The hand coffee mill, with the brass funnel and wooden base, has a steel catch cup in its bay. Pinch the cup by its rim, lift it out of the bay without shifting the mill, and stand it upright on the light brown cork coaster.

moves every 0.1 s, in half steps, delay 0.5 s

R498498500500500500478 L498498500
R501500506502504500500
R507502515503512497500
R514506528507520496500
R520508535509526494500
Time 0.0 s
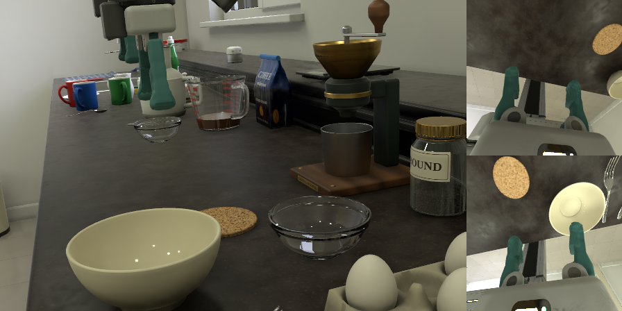C514 R479518388500600500532500405072e417418380 L459510457500600500532500405072e391419462

R525510542513532493500
R528510545513534493500
R528510547513536493500
R528510545515536493500
R526512546515536493500
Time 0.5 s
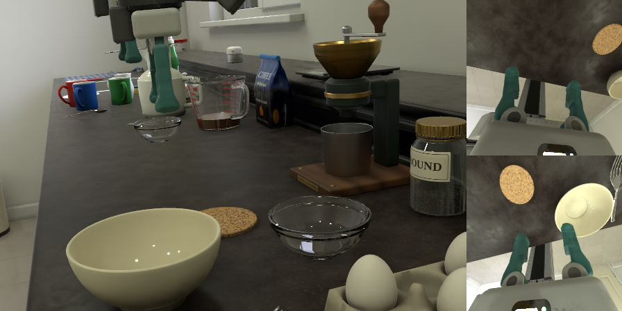C514 R481519392502600504522503402050e418418380 L459510457500600500532500405072e391419462

R528512547514536491500
R528510547512536491500
R528510547515538493500
R528510547515538493500
R528510545514536491500
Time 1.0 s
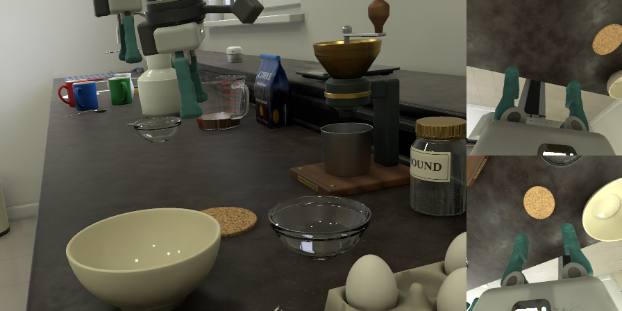C514 R489523404510599514491515402050e424421382 L459510457500600500532500405072e391419462

R530510545512536491500
R528510545513536493500
R530510547515536493500
R530512547514536491500
R534514546512536491500
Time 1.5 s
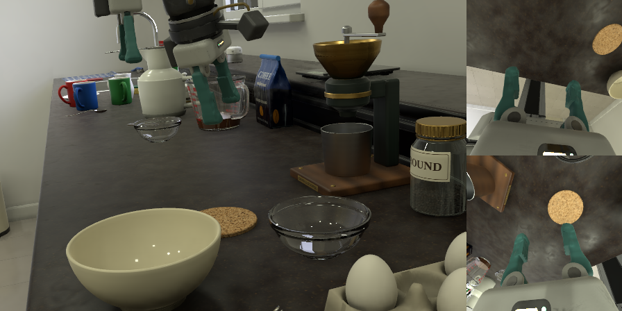C514 R497526416521596520460527412050e429424386 L459510457500600500532500405072e391419462

R538518543512536491500
R544524544512536491500
R552530542512534491500
R557534539513532493500
R560538534511528494500
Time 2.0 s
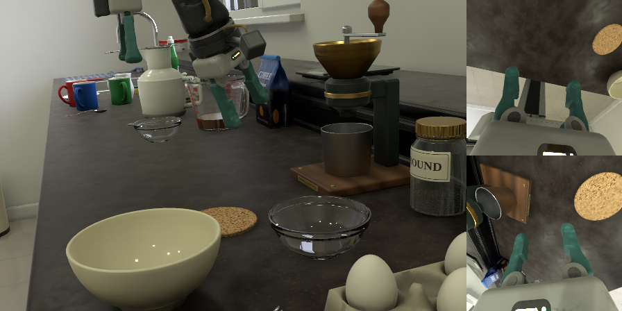C514 R505530428534591522437540434050e433428394 L459510457500600500532500405072e391419462

R553534528509522494500
R541526518505516495500
R524516509503508495500
R509506502502502498500
hold
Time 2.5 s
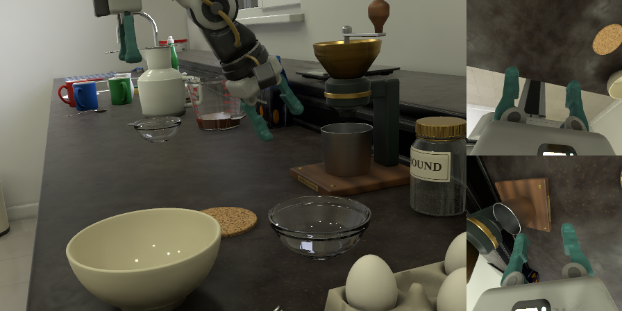C514 R519538439545587520422549461050e439439407 L459510457500600500532500405072e391419462

hold
hold
hold
hold
R498496498
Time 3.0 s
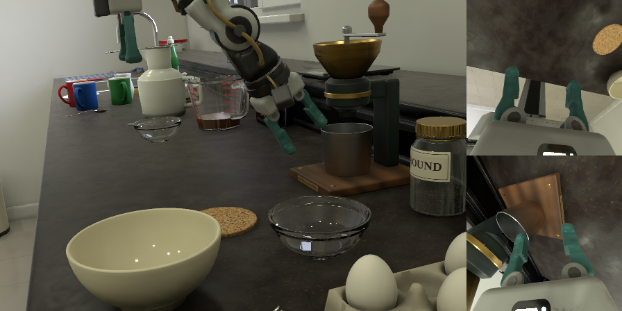C514 R527543443549585518420553470050e443449413 L459510457500600500532500405072e391419462

hold
hold
hold
R511504506
R525512513
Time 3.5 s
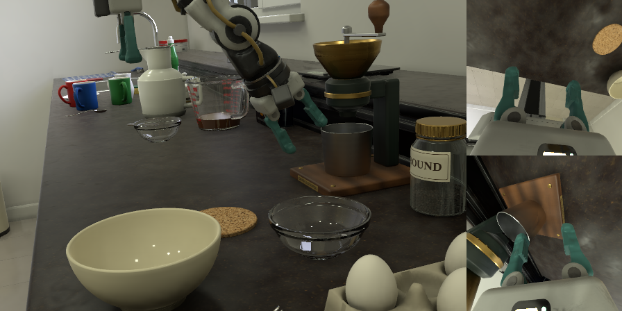C514 R527543443549585518420553470050e443449413 L459510457500600500532500405072e391419462

R527520513
R521524510500502500480
R507514503498502509500
R491502498494500520460
R485496495491500526500
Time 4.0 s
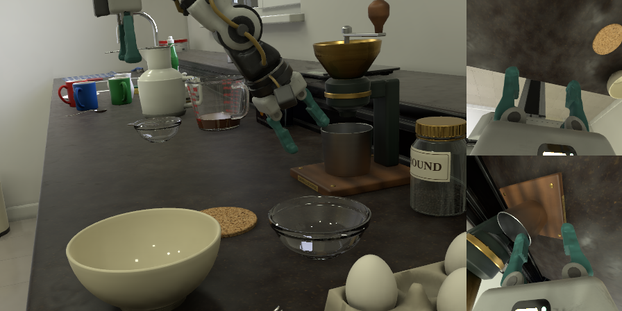C514 R528544444549585518420553470050e444450414 L459510457500600500532500405072e391419462

R485498495489500527476
R487496495491500524500
R487496495492500522500
R491496496495500513500
hold
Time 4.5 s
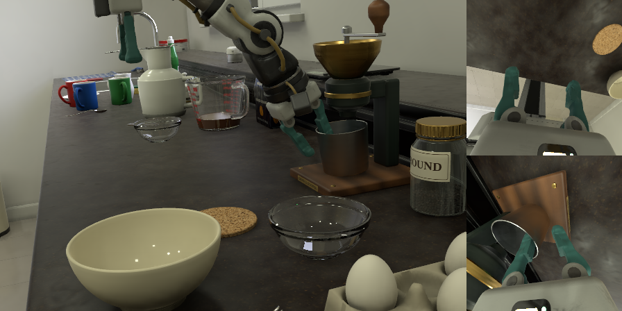C514 R531548445541590515416544469011e447458416 L459510457500600500532500405072e391419462

hold
R491490496497500505500
R480486492496500511500
R462482486496498511500
R442484478495498507500
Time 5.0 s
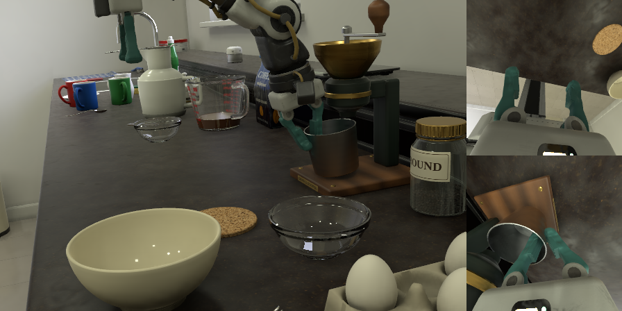C514 R529548444524597509409526467001e449463416 L459510457500600500532500405072e391419462

R421482466497500505500
R409482456
R408482442
R412482431
R417486428
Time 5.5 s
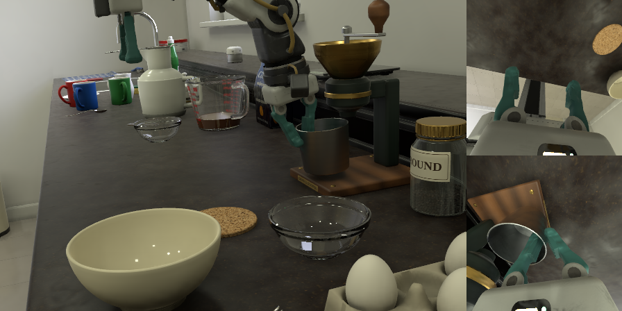C514 R524545442518598506408519465001e448460416 L459510457500600500532500405072e391419462

R419492425
R419500427
R427506434
R440508447
R458508464
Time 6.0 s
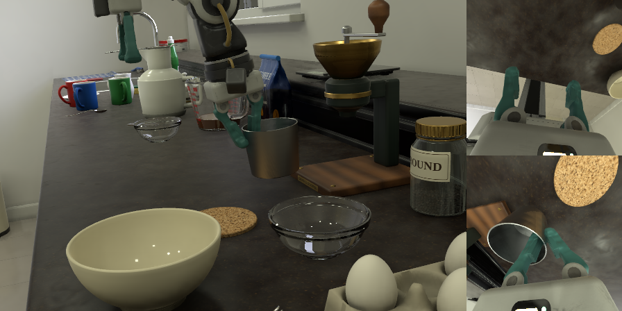C514 R502541428518598506408518466001e436439411 L459510457500600500532500405072e391419462

R477504480
R491500494
hold
hold
R500512498499500504500
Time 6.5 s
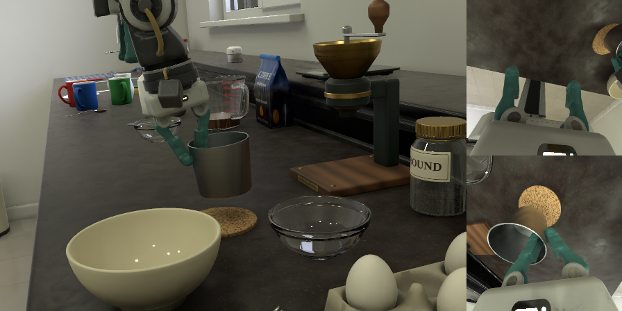C514 R484542411517598505408518466001e429428401 L459510457500600500532500405072e391419462

R503526497498500509500
R503532497496500509500
R502530498
R498520498
R498510500500500500500
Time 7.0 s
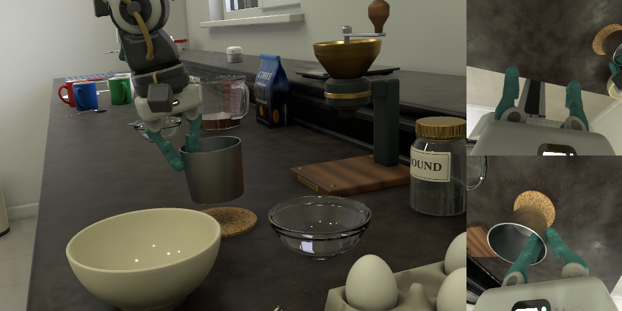C514 R483543410516599505408517465001e429427400 L459510457500600500532500405072e391419462

hold
R498500500
hold
hold
R498500500500500500520
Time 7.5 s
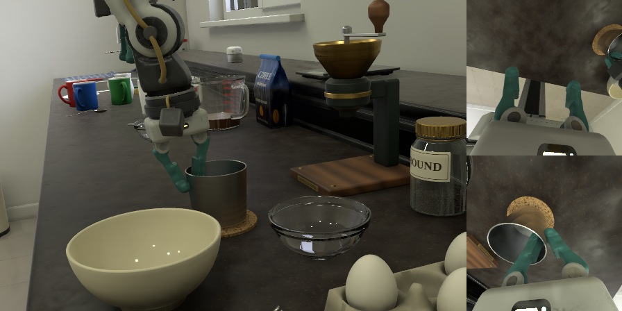C514 R484550409511599503407511465001e435433403 L459510457500600500532500405072e391419462

hold
hold
hold
hold
hold
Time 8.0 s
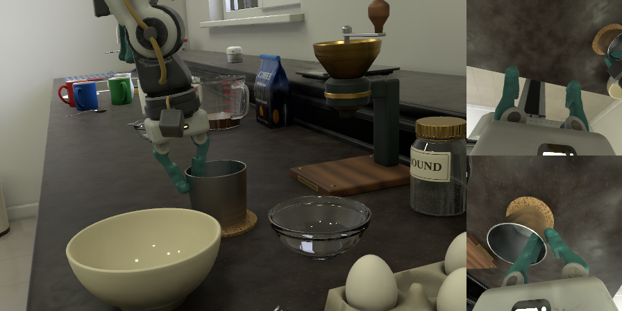C514 R484550409511599503407511465001e435433403 L459510457500600500532500405072e391419462

hold
hold
R498488498
R498470500
R496452499500500500512
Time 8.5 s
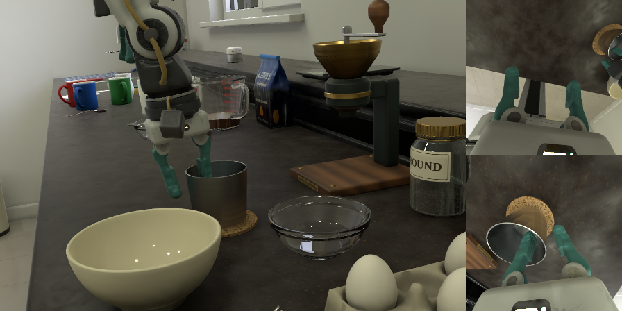C514 R484550409511599503407511465026e435433403 L459510457500600500532500405072e391419462

R491440498
R487434497500500500534
R480434494
R478440492500500500527
R482454494
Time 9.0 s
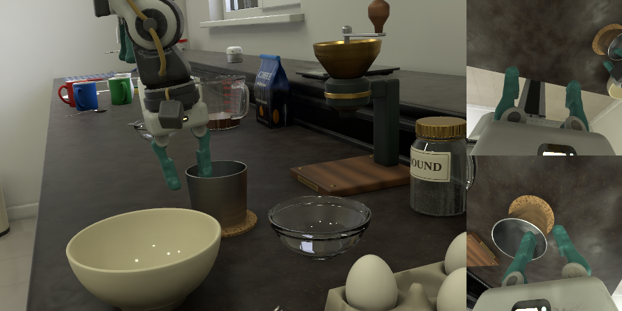C514 R484546409511599503407511465026e433431402 L459510457500600500532500405072e391419462

R487470497
hold
hold
hold
hold
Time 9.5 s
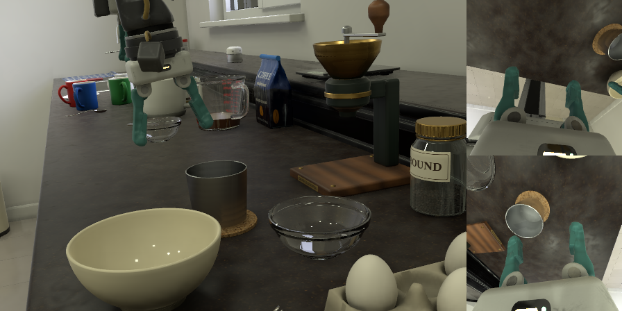C514 R480530408512599503407512465072e421422397 L459510457500600500532500405072e391419462

hold
hold
R498498498
hold
hold
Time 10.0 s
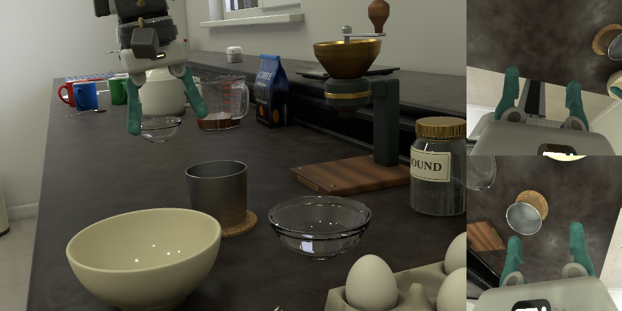C514 R479528407511599503407512465072e418421396 L459510457500600500532500405072e391419462

hold
hold
hold
hold
hold
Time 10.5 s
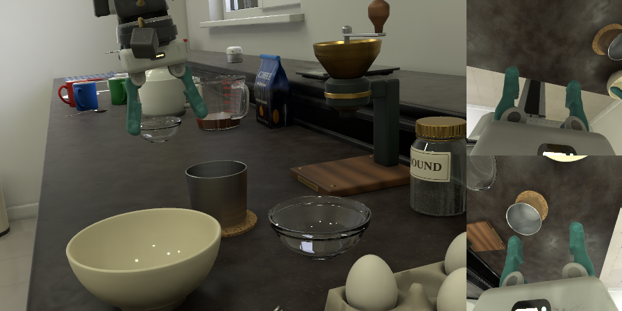C514 R479528407511599503407512465072e418421396 L459510457500600500532500405072e391419462

R498498500
hold
hold
hold
hold
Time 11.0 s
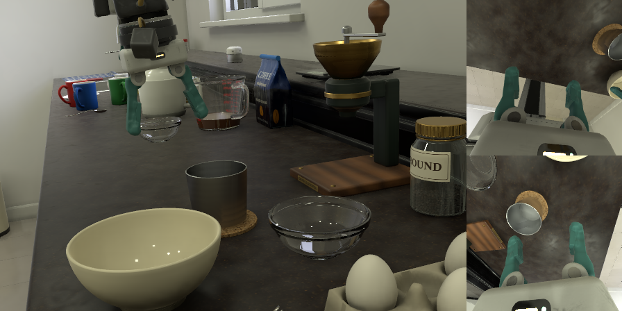C514 R479528407511599503407512465072e418421396 L459510457500600500532500405072e391419462

hold
hold
hold
hold
hold
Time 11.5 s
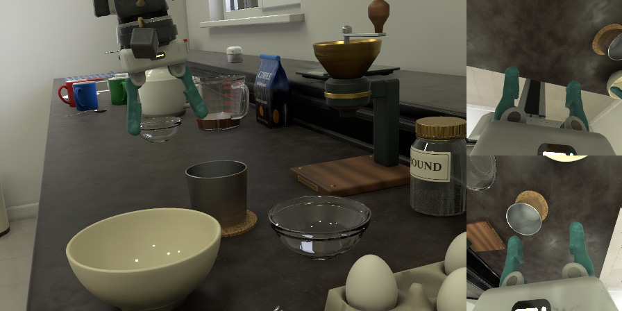C514 R479528407511599503407512465072e418421396 L459510457500600500532500405072e391419462

done
